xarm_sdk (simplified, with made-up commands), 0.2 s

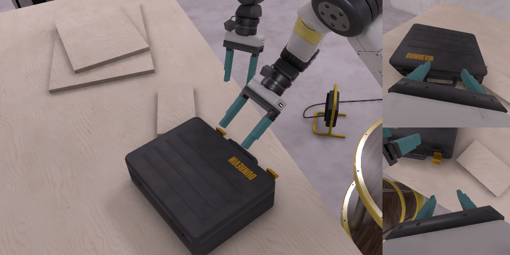R 662 91 124, -4 35 -94, 99 17 2, 63. L 534 284 122, 25 75 -61, 94 -33 -2, 91. Camera 74 885 843, 53 -51 -67, -76 -65 -10
right.set_servo_cartesian([662.1, 91.2, 124.5, 179.0, -20.7, 100.1])
right.set_gripper_position(487)
left.set_servo_cartesian([533.6, 284.2, 121.6, -178.0, -52.1, 69.2])
left.set_gripper_position(706)

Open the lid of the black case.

right.set_servo_cartesian([669.2, 68.5, 123.9, 179.6, -21.7, 93.7])
right.set_gripper_position(506)
left.set_servo_cartesian([519.5, 260.4, 116.6, -179.0, -56.8, 74.2])
